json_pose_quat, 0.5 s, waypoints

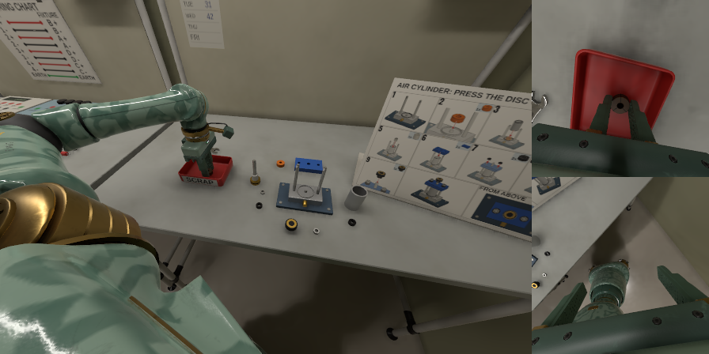R 464 -227 263, 0 0 -100, 0 -100 0, 110. L 374 476 21, 0 1 -100, -85 -53 0, 26. Base. Head 42 44. Camera 181 55 396, 54 48 -69, 67 -75 0
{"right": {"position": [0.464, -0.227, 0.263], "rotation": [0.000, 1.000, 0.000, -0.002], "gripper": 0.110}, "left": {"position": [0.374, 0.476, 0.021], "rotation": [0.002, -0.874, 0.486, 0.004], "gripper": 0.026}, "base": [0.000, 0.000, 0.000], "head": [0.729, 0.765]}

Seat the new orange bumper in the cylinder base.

{"left": {"position": [0.375, 0.476, 0.023], "gripper": 0.044}}
